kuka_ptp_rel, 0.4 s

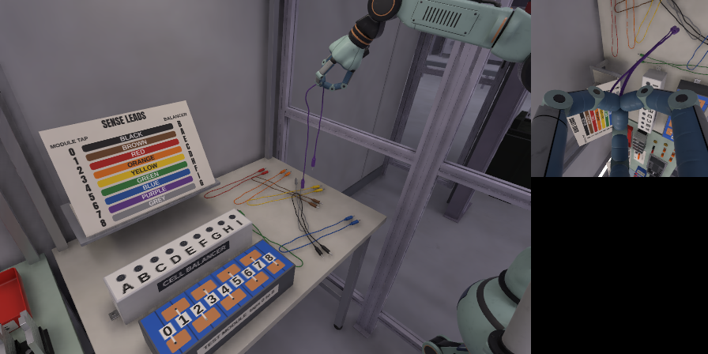R joints -30 15 60 -4 66 -138, 553 288 520, 49 26 -84, -86 28 -42, 0, tips 0 -7 133, 7 5 132, -7 5 133. Torso joints 279. Base. Camera -135 814 742, 75 -38 -54, -44 -90 3

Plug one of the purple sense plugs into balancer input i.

GRIP(0.0)
